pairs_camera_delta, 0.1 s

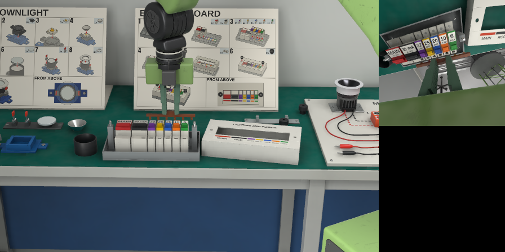R -46 -29 1548, 1 90 43, 100 1 -3, 19. Base. Camera 744, 0 -90 -43

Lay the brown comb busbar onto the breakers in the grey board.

position x=-17 y=+25 z=-1 rotation rx=-0.1 ry=-0.1 rz=+0.2 grip=-9 | base forward=+0 left=+0 turn_left=+0.0
